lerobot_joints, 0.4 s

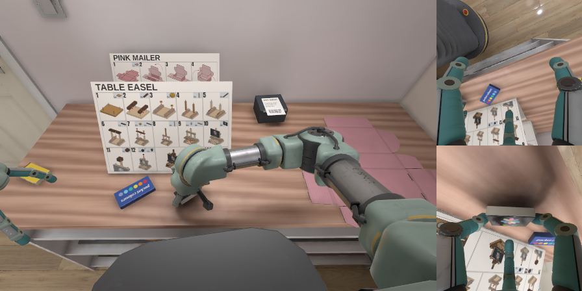R joints 65 15 -91 111 72 -97 34, 450 54 820, 34 22 -91, -9 97 21, 68, tips 0 -47 147, 41 26 147, -26 15 144. L joints 80 80 -75 124 130 -117 -6, 355 400 973, -1 0 -100, 0 100 0, 142, tips 0 82 147, 71 -41 147, -71 -41 147. Torso joints 372. Base. Head -8 49. Camera 103 -8 1404, 65 -9 -75, -14 -99 0
{"right_j1.pos": 64.9, "right_j2.pos": 14.8, "right_j3.pos": -90.9, "right_j4.pos": 110.6, "right_j5.pos": 72.3, "right_j6.pos": -96.6, "right_j7.pos": 33.5, "right_grip.pos": 48, "right_thumb_x.pos": 0.0, "right_thumb_y.pos": -47.1, "right_thumb_z.pos": 146.7, "right_index_x.pos": 41.3, "right_index_y.pos": 26.1, "right_index_z.pos": 146.8, "right_middle_x.pos": -26.2, "right_middle_y.pos": 15.1, "right_middle_z.pos": 144.2, "left_j1.pos": 80.0, "left_j2.pos": 79.7, "left_j3.pos": -75.5, "left_j4.pos": 124.5, "left_j5.pos": 130.3, "left_j6.pos": -116.9, "left_j7.pos": -6.1, "left_grip.pos": 100, "left_thumb_x.pos": 0.0, "left_thumb_y.pos": 82.0, "left_thumb_z.pos": 146.6, "left_index_x.pos": 71.1, "left_index_y.pos": -41.0, "left_index_z.pos": 146.5, "left_middle_x.pos": -71.1, "left_middle_y.pos": -41.0, "left_middle_z.pos": 146.5, "t1.pos": 371.9, "forward.pos": 0.0, "left.pos": 0.0, "turn_left.pos": 0.0, "pan.pos": -8.0, "tilt.pos": 48.6}

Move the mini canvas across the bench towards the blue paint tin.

{"right_j1.pos": 75.4, "right_j2.pos": 20.9, "right_j3.pos": -90.6, "right_j4.pos": 122.2, "right_j5.pos": 88.4, "right_j6.pos": -105.4, "right_j7.pos": 49.8, "right_grip.pos": 70, "right_thumb_x.pos": 0.0, "right_thumb_y.pos": -61.3, "right_thumb_z.pos": 146.6, "right_index_x.pos": 53.7, "right_index_y.pos": 31.8, "right_index_z.pos": 146.8, "right_middle_x.pos": -48.8, "right_middle_y.pos": 28.3, "right_middle_z.pos": 146.3, "left_j1.pos": 80.0, "left_j2.pos": 79.7, "left_j3.pos": -75.5, "left_j4.pos": 124.6, "left_j5.pos": 130.4, "left_j6.pos": -117.0, "left_j7.pos": -6.0, "left_grip.pos": 100, "left_thumb_x.pos": 0.0, "left_thumb_y.pos": 82.0, "left_thumb_z.pos": 146.6, "left_index_x.pos": 71.1, "left_index_y.pos": -41.0, "left_index_z.pos": 146.5, "left_middle_x.pos": -71.1, "left_middle_y.pos": -41.0, "left_middle_z.pos": 146.5, "t1.pos": 372.0, "forward.pos": 0.0, "left.pos": 0.0, "turn_left.pos": 0.0, "pan.pos": -7.9, "tilt.pos": 48.6}
